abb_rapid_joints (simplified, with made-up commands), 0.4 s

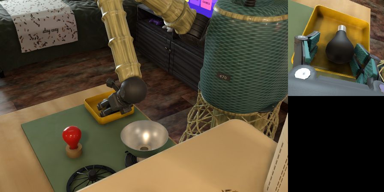R joints 134 23 33 115 -67 -91 -8, 601 -265 45, -24 -67 -70, -94 33 1, 80. Torso joints 424. Camera 1309 424 731, -67 -51 -54, -61 79 1
MoveAbsJ [133.5,22.8,33.1,115.5,-66.7,-91.1,-8.5], v10, fine, tool0;
g_MoveTo 79.7;
Set_torso [423.9];

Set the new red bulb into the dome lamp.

MoveAbsJ [137.3,25.3,35.7,115.2,-64.4,-92.3,-11.1], v150, fine, tool0;
